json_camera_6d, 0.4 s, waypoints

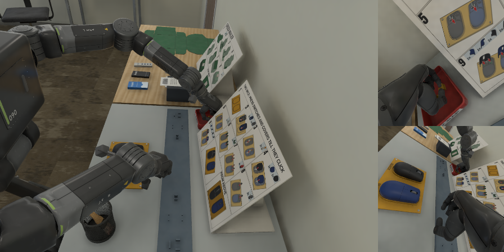R -112 161 748, -8 75 65, 36 -59 72, 11, tips 17 28 107, 17 66 108, 6 43 74, -10 40 66, -21 39 59. L 98 -19 1075, -4 76 65, -100 -8 2, 0, tips 18 -35 106, 19 -54 108, 7 -45 63, -10 -42 56, -22 -41 51. Base. Camera 1493, 7 -76 -65
{"right": {"position": [-0.112, 0.161, 0.748], "rotation": [-0.929, -0.292, 0.228, 0.363, -0.591, 0.721], "gripper": 0.011, "thumb": [0.017, 0.028, 0.107], "index": [0.017, 0.066, 0.108], "middle": [0.006, 0.043, 0.074], "ring": [-0.010, 0.040, 0.066], "little": [-0.021, 0.039, 0.059]}, "left": {"position": [0.098, -0.019, 1.075], "rotation": [-0.068, 0.650, -0.757, -0.997, -0.078, 0.023], "gripper": 0.000, "thumb": [0.018, -0.035, 0.106], "index": [0.019, -0.054, 0.108], "middle": [0.007, -0.045, 0.063], "ring": [-0.010, -0.042, 0.056], "little": [-0.022, -0.041, 0.051]}, "base": [0.000, 0.000, 0.000]}

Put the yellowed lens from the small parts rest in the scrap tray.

{"right": {"position": [-0.112, 0.161, 0.748], "rotation": [-0.929, -0.292, 0.228, 0.363, -0.591, 0.720], "gripper": 0.011, "thumb": [0.017, 0.028, 0.107], "index": [0.017, 0.066, 0.108], "middle": [0.006, 0.043, 0.074], "ring": [-0.010, 0.040, 0.066], "little": [-0.022, 0.039, 0.059]}, "left": {"position": [0.097, -0.009, 1.084], "rotation": [-0.067, 0.650, -0.757, -0.997, -0.076, 0.023], "gripper": 0.001, "thumb": [0.019, -0.040, 0.104], "index": [0.020, -0.050, 0.106], "middle": [0.007, -0.045, 0.063], "ring": [-0.010, -0.043, 0.056], "little": [-0.021, -0.041, 0.052]}, "base": [0.000, 0.000, 0.000]}
